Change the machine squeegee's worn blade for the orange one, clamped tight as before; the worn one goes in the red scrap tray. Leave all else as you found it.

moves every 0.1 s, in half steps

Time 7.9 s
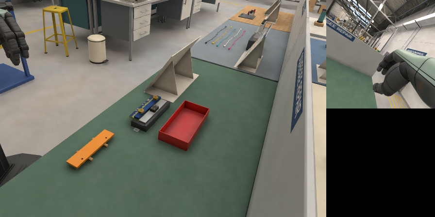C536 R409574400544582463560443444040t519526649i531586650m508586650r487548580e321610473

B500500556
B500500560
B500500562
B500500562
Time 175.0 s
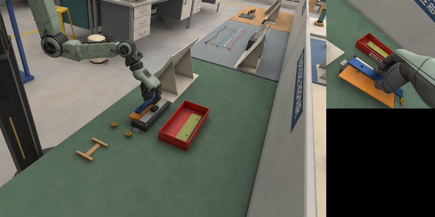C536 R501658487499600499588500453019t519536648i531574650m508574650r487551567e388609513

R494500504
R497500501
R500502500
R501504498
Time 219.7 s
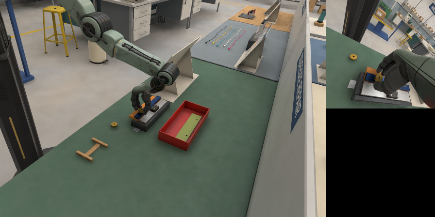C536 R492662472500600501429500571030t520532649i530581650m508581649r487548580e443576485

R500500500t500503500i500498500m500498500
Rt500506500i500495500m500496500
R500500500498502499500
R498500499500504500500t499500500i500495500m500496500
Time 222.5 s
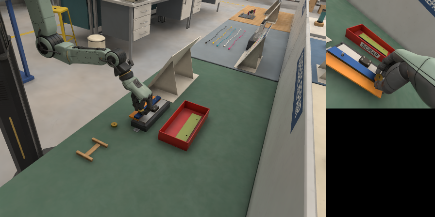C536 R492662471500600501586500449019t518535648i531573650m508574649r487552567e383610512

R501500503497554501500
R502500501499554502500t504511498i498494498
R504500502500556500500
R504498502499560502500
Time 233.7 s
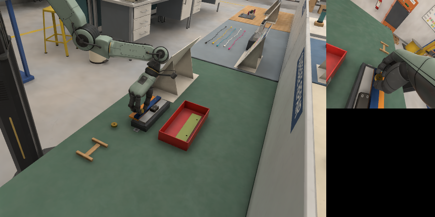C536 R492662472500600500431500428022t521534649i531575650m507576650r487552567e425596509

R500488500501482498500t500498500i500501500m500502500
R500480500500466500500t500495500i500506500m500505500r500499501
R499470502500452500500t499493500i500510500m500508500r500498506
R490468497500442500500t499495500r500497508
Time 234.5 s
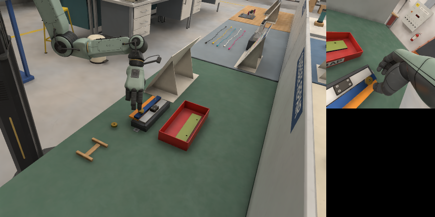C536 R486653469499600501503501400039t520527649i531585650m508585650r487548578e397607512

R458496482499432497500
R460500482499436497500
R461500483499440497500
R463500484501444498500
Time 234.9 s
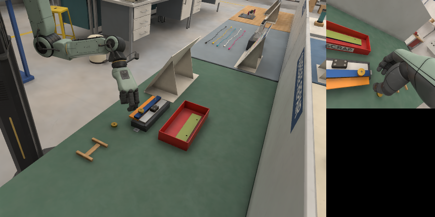C536 R478652466499600500546500411039t520527649i531585650m509585650r487548579e377610514

R467504486500448500500
R469504487500450500500
R473506487500450500500
R477506489499452497500
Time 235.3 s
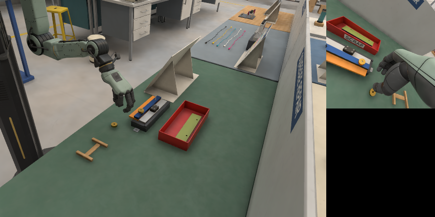C536 R470653462499600500581501441039t520527649i531585650m509585650r487548579e370610517

R476512490500452500500
R478514489500450500500
R482514491500450500500
R484518492500448500500
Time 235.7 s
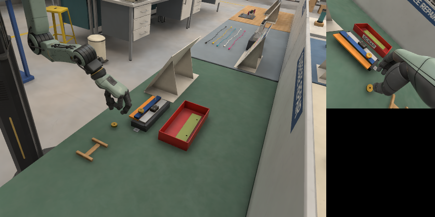C536 R466655460500600500597500476039t520527649i531585650m509585650r487548579e370610518

R486524493500446500500
R487528494500442500500
R489530495499440502500
R493530496499444502500
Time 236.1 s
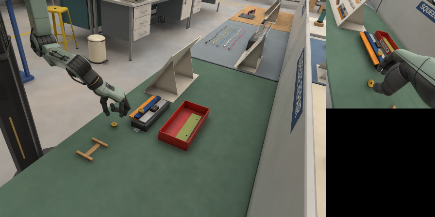C536 R463661459500600499598500520039t520527649i531585650m509585650r487548579e376610512

R495530497502450501500
R498524499502462501500
R500516500499476502500
R500508500500488500500
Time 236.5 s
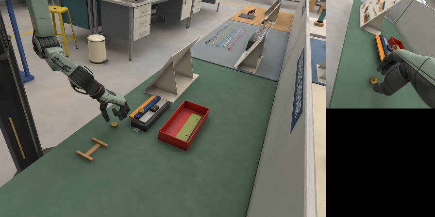C536 R462667459500600500587500548039t520527649i531585650m509585650r487548579e382609505

hold
hold
hold
R500512500499488502500t500501500i499499500m500499500
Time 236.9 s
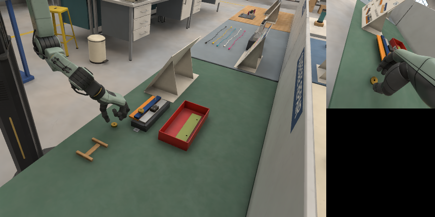C536 R462667459501600500587499550039t520527649i531585650m509585650r487548579e382609504

R500526500499474502500
R502532501500466500500
R502532501500466500500
R500526500502474501500
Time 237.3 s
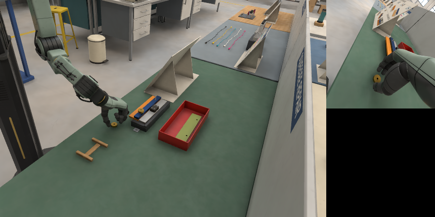C536 R462674459500600500573500569037t520528649i530584650m508584650r487548579e388608499

R498516499500484500500
R497506501500492500500
R499500502
hold
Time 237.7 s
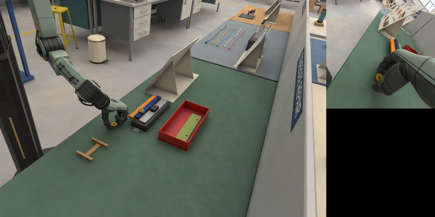C536 R462676459500600500567500574037t520528649i530584650m508584650r487548579e390607496

hold
Rt500502500i500498500m500498500
Rt500506500i500495500m500495500
Rm500495500
Rt500505500i500495500m500495500
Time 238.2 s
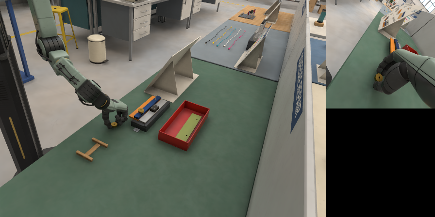C536 R462676459500600500567500574031t520531649i530581650m508581650r487548579e390607496

Rt500505500i500495500m500495500
Ri500495500m500495500
Rt499505500i500495500m500495500
Rt500503499i500499499m500499499
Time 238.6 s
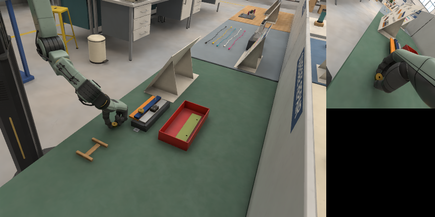C536 R462676459500600500567500574022t520535649i531576650m509576650r487548579e390607496

Rt500507498i500498499m499498499r500500499
Rt501511497i500496499m499496498r500500496
Rt501511497i499495499
Ri499494498m500494498r500500496
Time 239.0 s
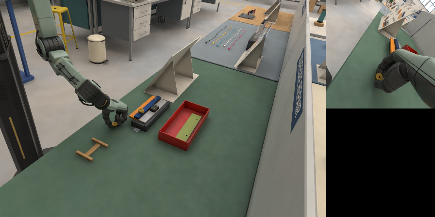C536 R462676459500600500567500574020t520537649i531576650m508576650r487548577e390607496

Ri499494498r500500497
Rr500500497
Rt501510497r500500497
R500496500r500501497
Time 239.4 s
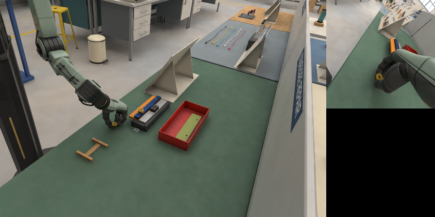C536 R462676459500600500567500574019t520537649i531576650m508575650r487548573e390607496

R500482500500494500500
R499464502498488499500r500501497
R501444503496480489500
R505430509492474480500
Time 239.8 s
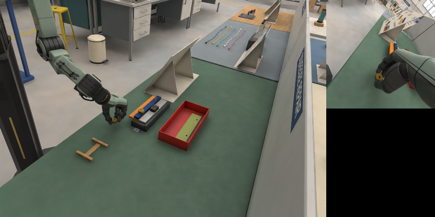C536 R462668459504600499560499580019t520537648i531576650m508575650r487549569e390607497

R514428522488468474500r500502499
R527436536485464471500
R546454552484464470500
R560472563482464473500
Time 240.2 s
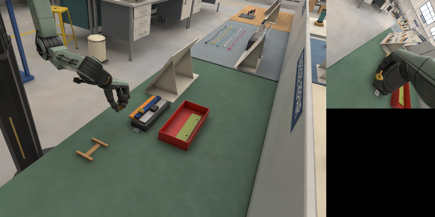C536 R469654466526596491537499593019t520537648i531576650m508575650r487551568e387608501

R569484569483464480500
R572492571484466488500
R575498570489468499500
R577500566493470510500
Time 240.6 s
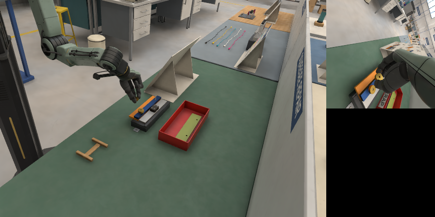C536 R484652480537592487515508599019t520537648i531576650m508575650r487551568e394607503

R573502560497472521500
R568504556502474528500
R560504550504476529500
R546504538504480524500
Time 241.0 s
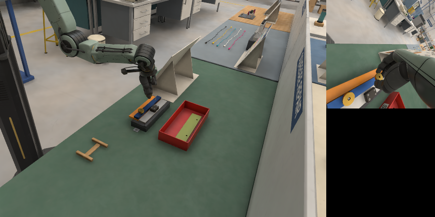C536 R500653494521598493489509599019t520537648i531576650m508575650r487551568e416599499

R537504534506482521500
R532508529504484520500
R529510523505486518500
R523512518505488513500
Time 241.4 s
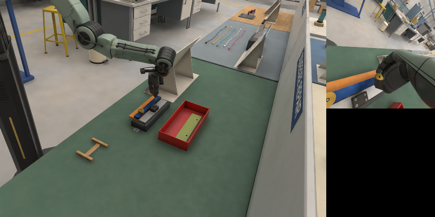C536 R506655500507600497477504597019t520537648i531576650m508575650r487551568e435588497

R513512509505492509500
R505508503502496505500
R500502500501498503500
hold
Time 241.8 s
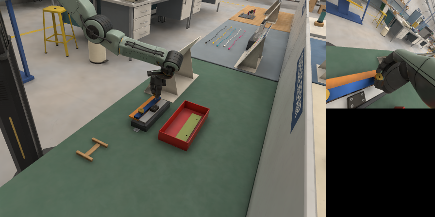C536 R509658502500600500471500596019t520537648i531576650m508575650r487551568e442581497

hold
hold
R501502498500498500500
R501504498500496500500
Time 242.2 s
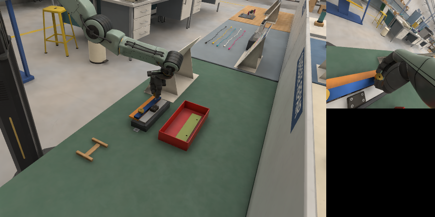C536 R509658502500600500471500596019t520537648i531576650m508575650r487551568e442581496

R501504498500494500500
R500506500500492500500
R500508500500492500500
R500508500498492499500t502510498i498493498r499501499
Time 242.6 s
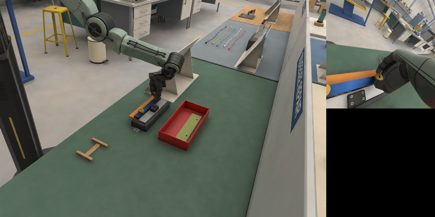C536 R509659502500600500466500594019t520537648i531576650m508575650r487551568e445578496

R500508500498490499500
R498508499500490500500
R500506500500494500500
R500504500500496500500
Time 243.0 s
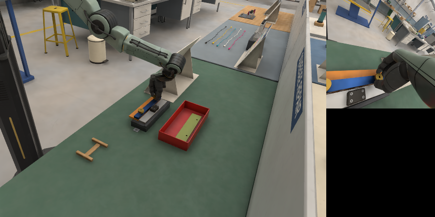C536 R509661502500600500459500591019t520537649i530576650m508575650r486552567e447576496

R500502500
R500502500500498500500
hold
hold
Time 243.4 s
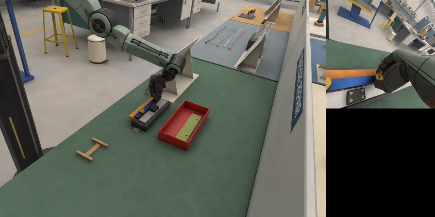C536 R509661502500600500458500591019t521537649i530576650m508575650r486552567e448574496

R500500500500504500500
R499500502500510500500
R499502502500520500500
R499500502500534500500
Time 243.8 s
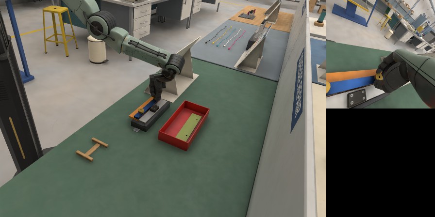C536 R509661502500600500466500594019t520536649i530575650m508574650r486552567e445578496

R499500502500548500500
R499502502500560500500
R500502500501568498500
R500502500501574498500
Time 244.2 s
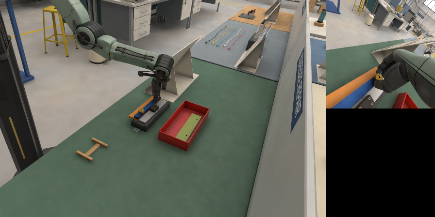C536 R508661502500600500509500600019t520536649i530575650m508574650r486552567e430591497

R499502502500578500500
R499502502500580500500
R500502500501580498500t500511497i500495499
R499500502499574497500
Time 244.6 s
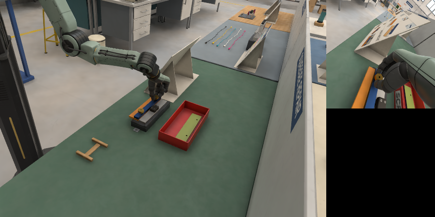C536 R508661502499600500565500576019t520536649i530575650m508574650r486552567e412602503

R501500503499570497500
R502502501499568497500
R502502501498562499500
R502500501498558499500t503511497
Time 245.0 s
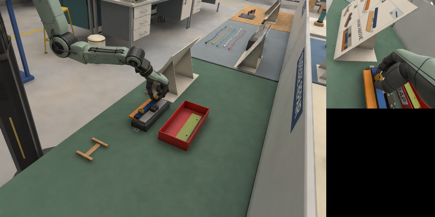C536 R508661502499600500594501534019t518536649i531574650m508574650r486552567e399607509

R502500501498558499500
R502502501500556500500
R502500501501554498500
R502500501498552499500
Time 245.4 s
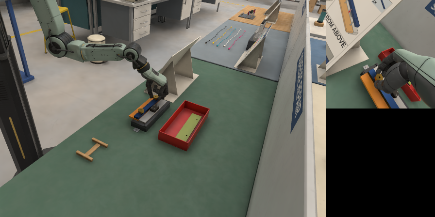C536 R508661502500600501600500491019t519536649i531574650m508574650r486552567e393608513

R502500501498552499500
R502500501498554499500
R502500501497554501500
R502500501499556502500
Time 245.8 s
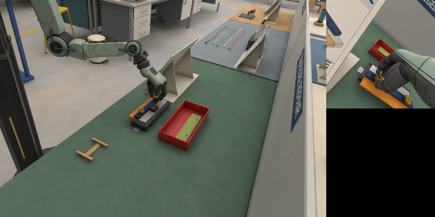C536 R508661502500600500588500452019t519536649i531574650m508574650r486552567e393608515

R502500501499558502500
R502500501497550501500t504512497
R502500501497540501500
R503500499500524500500
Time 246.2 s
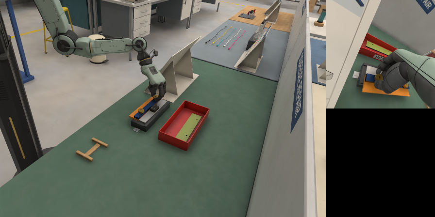C536 R508661502500600500563500423019t519536649i531574650m508574650r486552567e399607517

hold
R502500501499502502500
hold
hold
